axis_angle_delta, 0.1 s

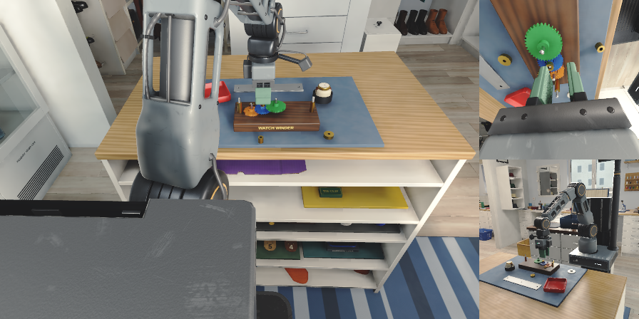R 463 -120 99, 0 0 -100, -100 -1 0, 26. Base. Camera -208 -115 503, 73 7 -68, 5 -100 -5

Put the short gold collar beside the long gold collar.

position: 1.4 0.0 0.0; rotation: 0.30 -0.95 -0.13 0.2
